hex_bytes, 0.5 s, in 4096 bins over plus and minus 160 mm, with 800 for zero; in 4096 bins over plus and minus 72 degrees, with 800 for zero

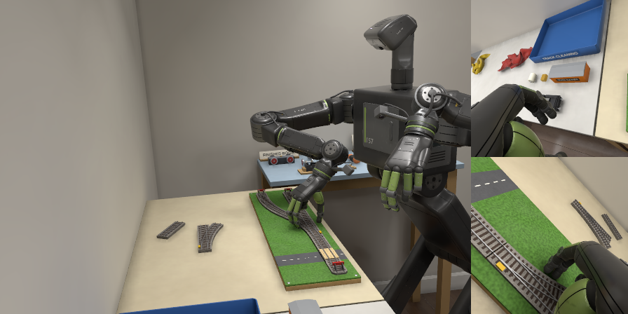R 183 540 1271, 0 100 0, -95 0 -33, 57, tips 15 10 124, 24 83 126, 6 83 125, -10 40 65, -21 39 59. L 323 350 905, 1 100 1, 69 -1 72, 45, tips 15 -17 125, 24 -77 125, 7 -78 125, -10 -40 66, -21 -39 59. Base. Camera 572, -2 25 97, 100 7 0

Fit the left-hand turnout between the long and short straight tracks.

7E7804583800800800669800800800800800800800800800800800800800800800800800800800800800875800800800800800800800800800800800800800800800800800800
